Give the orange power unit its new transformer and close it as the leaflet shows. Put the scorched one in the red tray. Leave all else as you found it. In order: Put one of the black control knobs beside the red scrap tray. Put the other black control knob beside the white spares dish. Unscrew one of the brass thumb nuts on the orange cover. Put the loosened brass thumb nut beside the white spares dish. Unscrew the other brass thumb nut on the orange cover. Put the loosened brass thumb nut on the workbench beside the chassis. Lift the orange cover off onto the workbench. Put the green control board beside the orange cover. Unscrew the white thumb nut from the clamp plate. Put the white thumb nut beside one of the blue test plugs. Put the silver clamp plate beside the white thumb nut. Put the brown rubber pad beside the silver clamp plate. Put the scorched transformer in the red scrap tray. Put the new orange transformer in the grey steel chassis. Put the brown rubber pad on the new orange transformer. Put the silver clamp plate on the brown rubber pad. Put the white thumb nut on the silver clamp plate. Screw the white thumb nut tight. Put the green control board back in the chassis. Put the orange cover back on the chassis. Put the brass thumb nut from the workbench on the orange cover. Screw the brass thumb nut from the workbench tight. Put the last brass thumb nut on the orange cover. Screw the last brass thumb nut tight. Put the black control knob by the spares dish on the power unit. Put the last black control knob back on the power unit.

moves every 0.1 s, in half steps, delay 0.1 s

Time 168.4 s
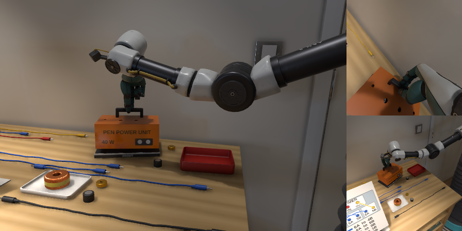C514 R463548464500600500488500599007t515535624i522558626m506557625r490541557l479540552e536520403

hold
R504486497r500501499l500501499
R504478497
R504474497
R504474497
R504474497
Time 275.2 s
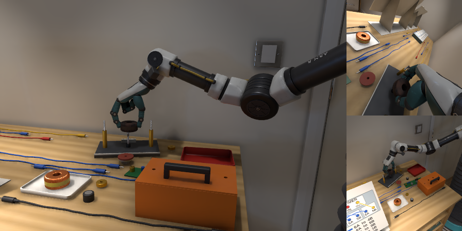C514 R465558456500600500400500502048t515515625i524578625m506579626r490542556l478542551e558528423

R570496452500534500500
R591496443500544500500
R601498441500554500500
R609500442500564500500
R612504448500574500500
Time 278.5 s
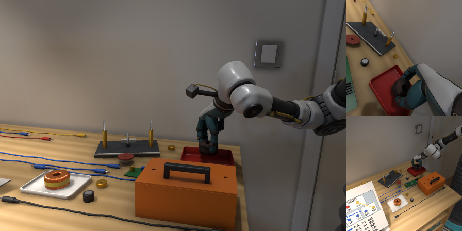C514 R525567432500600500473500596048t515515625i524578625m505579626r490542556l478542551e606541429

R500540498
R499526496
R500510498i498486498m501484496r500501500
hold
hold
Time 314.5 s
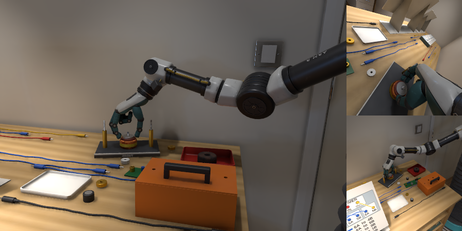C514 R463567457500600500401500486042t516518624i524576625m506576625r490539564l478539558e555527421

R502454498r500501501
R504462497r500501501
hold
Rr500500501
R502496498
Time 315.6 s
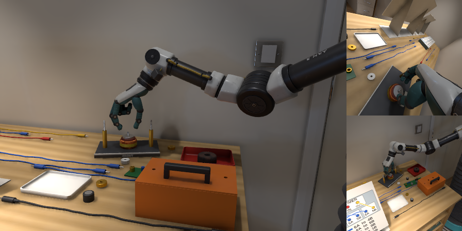C514 R463560454500600500401500485034t515522624i524571625m507571625r490540566l478539559e556527423

R512510385500490500500t500503500i500499500m500499500r500501500
R511524393498490500500t501506499i500497500m500497499r500500499
R508532430498492500500t501512497i500493499m500493498r500500497l500500498
R503532467500494500500t500503500i500499500m500498500r500499500l500499500
R503520492t499495501i500503500m500503501r500500501l500500501
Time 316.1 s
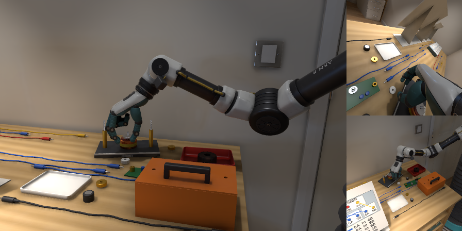C514 R465564431500600500402500478023t516529623i523567625m506567624r490540565l479539559e562538418

Rt499492502i500504501
hold
hold
hold
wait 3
R502514500
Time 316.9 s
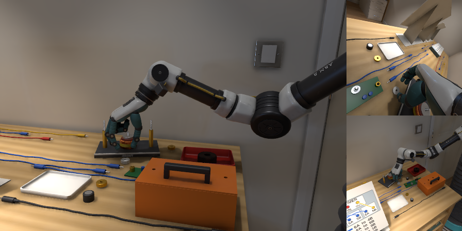C514 R466567431500600500403500477030t515524624i523569625m506569625r490540566l479539560e563539417

R502534502
R502544500
R502540500
R502532498
R502522498500500500500
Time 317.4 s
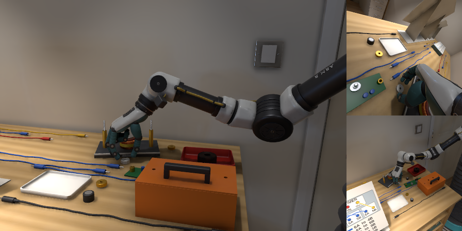C514 R466576431500600500403500477030t515524624i523569625m506569625r490540566l479539560e563541415

R502510498
hold
hold
hold
Rt500507500i500494500m500495500
Rt500503500i500498500m500499500
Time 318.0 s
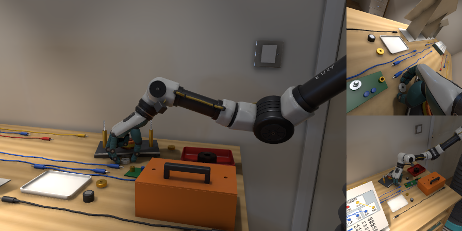C514 R466578431500600500403500477030t515524624i523569625m506569625r490540566l479539560e564542414

Rt501507498i500497499m500498499r500500499l500500499
Rt500505500i500494500m500496500r500500501l500499500
Rt500501500i500495500
Rt500499500i500501500m500501500
Rt501505498i500500499m500501499r500500499l500501499
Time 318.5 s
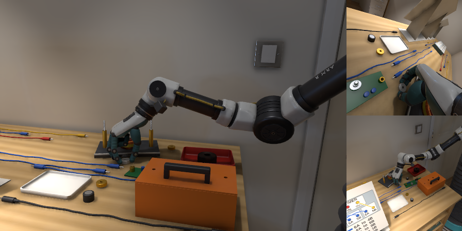C514 R466578431500600500403500477021t515528625i524564626m506565625r490540567l479538560e564542414

Rt501511497i499498499m500499499r500500497l501500497
Ri499496499m500496499l501501497
Rt501509498i499494499m500495499r500500497
R502488498i499494498m500494498r500500497l501500497
R502478498r500500497l500500498
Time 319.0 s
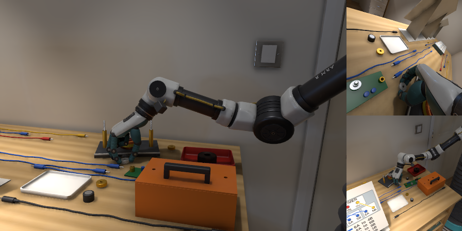C514 R466578431500600500403500477019t515531624i523565626m506566625r490540563l479540556e564542414

R502462502t501509498r500500497l500500498
R501448508500498500500m500496499r500500497l500500498
R498438531500492500500
R497434563500486500500t501510497r500501497l500501498
R495438590500482500500
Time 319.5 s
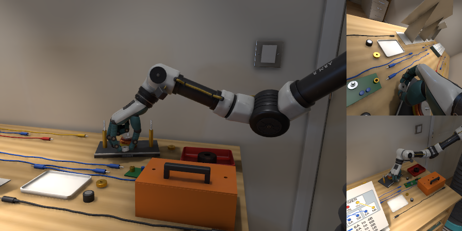C514 R465568435500600500404500474019t515531624i523564625m506565625r490540559l479539553e562538417

R494448600500480500500
R495462590500482500500r499501499l500501499
R497476567500488500500
R501488538500492500500
R502494514r500502499
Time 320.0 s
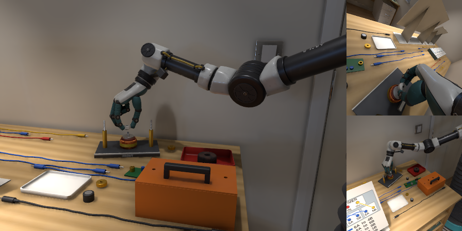C514 R463559456500600499408500461019t515531624i523565625m506566625r490541557l478541551e550520422

hold
R504496497
hold
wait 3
R505494495
hold
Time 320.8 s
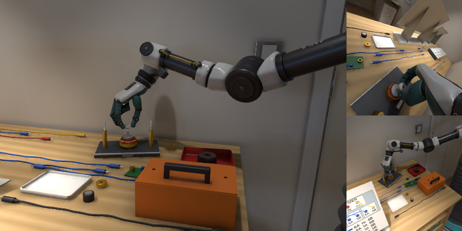C514 R463559457500600500408500460019t515531624i523565625m506566625r490543556l478541551e548517422

hold
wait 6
R504506497
R506516499
R506520497
R506516497
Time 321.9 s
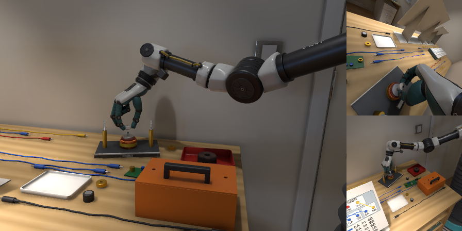C514 R463561457500600500408500460019t515531624i523565625m506566625r490543556l478541551e548518422

R503512495500500502500
R504510497
hold
hold
hold
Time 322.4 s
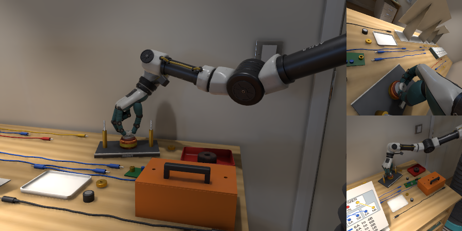C514 R464565457500600500408500460019t515531624i523565625m506565625r490543556l478541551e549519421

R502498498502526500500t501513496i500494499m500494498
R502498498502554500500t501514496i500493499
R501496496500574500500
R502496498500584500500
R502498498500590500500
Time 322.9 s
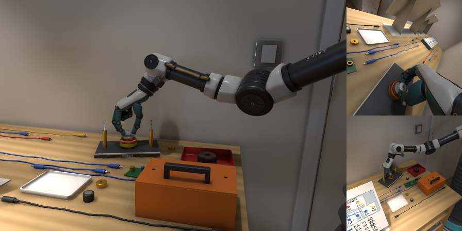C514 R464565457500600500401500487018t515531624i525564625m506565625r490543556l478541551e556527422

R499496496500598500500
R500496498500602500500
R500496498500606500500
R502496498502606500500
R502496500502606500500
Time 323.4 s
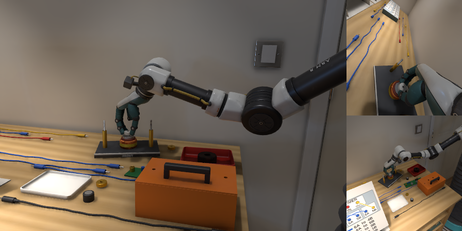C514 R463565457500600499422500563018t515531624i524563625m506565625r490543556l478541551e555536412

R502496500502604498500
R502496500502594498500
R502494500502586498500
R504494499502564498500t503515495i498495498
hold
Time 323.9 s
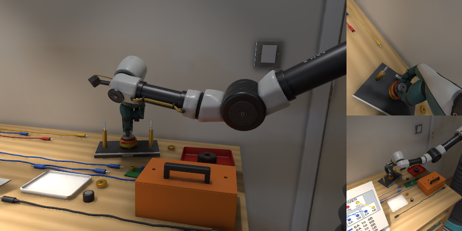C514 R463565457499600500493500600018t514530624i524563625m506565625r490543556l478541551e538528398

R506494497500510500500
hold
hold
R504494499500498500500t501510497i499495499m500496499
R504494499500490500500t500503500i500499500m500499500
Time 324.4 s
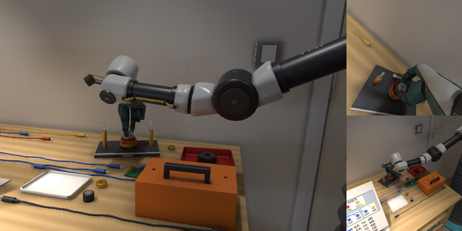C514 R463565457499600500508500600019t516531624i524564625m506565625r490543556l478541551e535523397

R504494499500466500500t500499500i500501500m500501500
R504496497500442500500t500498500i500503500m500503500
R504496497500420500500
R504496497500400500500
R502496498500384500500m500500499
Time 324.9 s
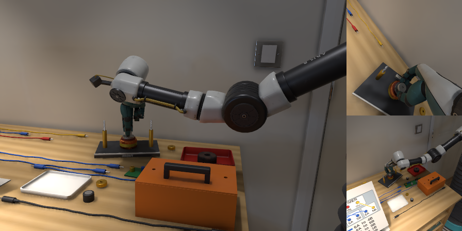C514 R463565457500600500475500597024t516528624i524567625m506567625r490543556l478541551e543532401

R502496498500376500500m500499500
R502494498500378502500t499499500m500500501r500499502l500499501
R502494498498386502500m500500501
R501494496498396502500t499498500i500501500m500501500r500499504l500500503
R501492496498406502500r500499504l501499503
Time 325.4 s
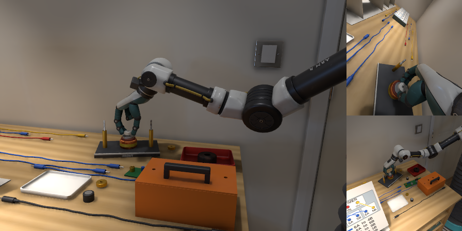C514 R464565457501600500406501534025t515527624i524567625m506567625r490542557l478540552e558534418

R502494498498416502500r500499504l501498503
R502494500498420502500r500500503l501499505
R502494498498440502500r500501503
R503494493500468502500r500500502
Rr500500502l500500502
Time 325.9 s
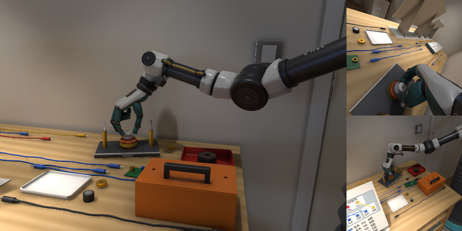C514 R463565457500600500406500467027t515526624i524568625m506568625r490541563l479539558e550521422

Rl500500501
R504494499r500499501
Rr500499501
hold
Rt500506500i500495500m500494500
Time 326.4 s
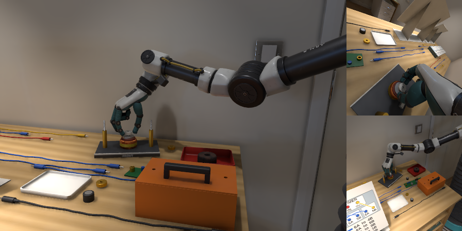C514 R463565457500600500407500463027t515526624i524568625m506568625r490541565l479539560e549520422

R503494495500502500500t500509500m500491500
R503494495500504500500t500504500i500495500m500496500
R504496497500506500500t500498500i500494500m500501500
R504496497500514500500t500505499i500498500m500497499
R504496499500538500500t501512497i499497499m500493498r500500498l500500498
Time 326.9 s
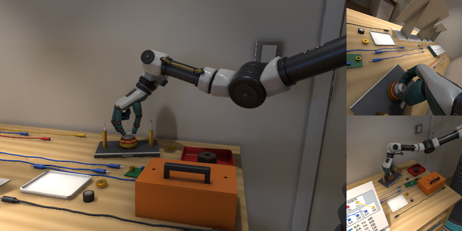C514 R463565457500600500406500465021t515527625i524563626m507565626r490540566l479539560e550521422

R504498497500564500500t502515496i499496498r500500497l501500497
R504496497500582500500t502513497r500500497
R502496498500592500500t502513496i499494498m499492497r500500497l501501497
R501496496500598500500t502514496i498493498m499491496r500500497
R502496498500608500500t502516495i498492497m499490496r500500497l500500498
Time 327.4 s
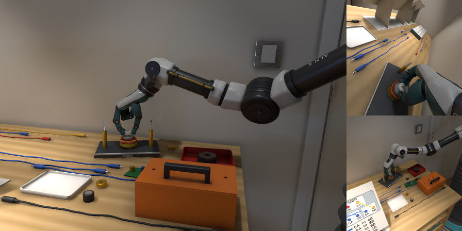C514 R463565457500600500401500516019t515530624i524563626m507564626r490540562l479539556e558532420

R502496498500618500500r500500497l500500498
R502496498500622500500l500500498
R502496498502620500500t501516495m500491497r500501498l500501498
R502496498502604500500
R502496498502588498500
